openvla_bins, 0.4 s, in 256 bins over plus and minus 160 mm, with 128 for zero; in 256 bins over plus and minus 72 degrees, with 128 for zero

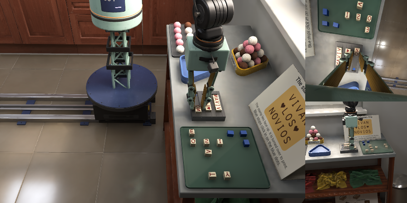R 160 1 1033, -1 73 68, -100 -1 -1, 27. Base. Camera 751, 1 -73 -68

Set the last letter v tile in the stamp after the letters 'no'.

128 122 121 128 127 127 35 128 128 128
